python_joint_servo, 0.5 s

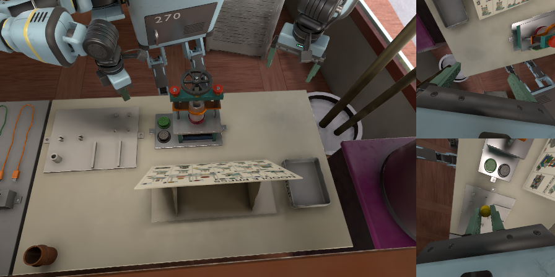R joints 136 64 -102 133 -77 90 143, 360 -264 214, 0 0 -100, 97 26 0, 21. L joints 134 38 -89 93 107 -103 12, 507 198 323, 0 1 -100, -71 -70 -1, 106. Torso joints 431. Base. Camera 883 -199 866, -40 18 -90, 33 94 4
right.servo_j([2.382, 1.117, -1.776, 2.325, -1.350, 1.565, 2.497])
right.gripper.move(0.021)
left.servo_j([2.344, 0.656, -1.550, 1.618, 1.861, -1.794, 0.206])
left.gripper.move(0.106)
torso.move(0.431)
base.move(0.000, 0.000, 0.000)

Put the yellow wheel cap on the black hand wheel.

right.servo_j([2.478, 0.774, -1.688, 2.097, -1.161, 1.595, 2.624])
right.gripper.move(0.001)
